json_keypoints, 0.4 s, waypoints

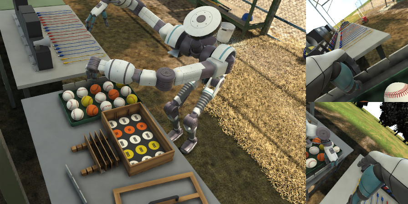R 533 -594 342, 1 0 -100, 99 -15 1, 119, tips 21 -14 152, 30 130 154, 6 130 155. L 722 -450 51, -3 -8 -100, 34 94 -8, 18, tips 21 -39 153, 34 -77 154, 9 -78 154. Base. Camera 1653 760 1170, -62 -44 -65, -65 75 11
{"right": {"points": [531.8, -593.9, 462.4, 463.8, -583.2, 342.0, 601.2, -604.1, 342.8], "thumb": [21.4, -13.6, 151.9], "index": [29.9, 129.6, 153.6], "middle": [5.8, 130.3, 154.5]}, "left": {"points": [725.4, -441.1, 171.1, 728.7, -432.5, 49.9, 715.6, -468.3, 53.1], "thumb": [20.9, -38.8, 152.8], "index": [33.6, -77.3, 154.5], "middle": [8.8, -77.5, 154.4]}, "base": [0.0, 0.0, 0.000]}

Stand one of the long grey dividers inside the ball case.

{"right": {"points": [531.9, -594.0, 462.4, 463.8, -583.3, 342.0, 601.2, -604.3, 342.8], "thumb": [21.2, -13.5, 151.9], "index": [30.0, 129.5, 153.6], "middle": [5.7, 130.2, 154.5]}, "left": {"points": [725.4, -441.0, 162.1, 728.7, -432.5, 40.9, 715.6, -468.4, 44.1], "thumb": [21.1, -38.7, 152.8], "index": [33.6, -77.4, 154.5], "middle": [8.8, -77.6, 154.4]}, "base": [0.0, -0.1, 0.000]}
